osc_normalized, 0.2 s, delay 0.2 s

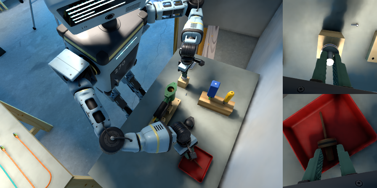R 629 -209 805, 40 -14 -91, -36 -93 -2, 28. L 389 210 883, 0 0 -100, -8 -100 0, 13. Base. Camera 594 -385 1673, -40 35 -85, 82 56 -15

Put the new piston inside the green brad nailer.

[-0.066, 0.142, 0.109, 0.012, 0.094, 0.109, 0.45, 0.000, 0.000, 0.302, 0.000, 0.000, 0.000, 1.00, 0.000, 0.000, 0.000]
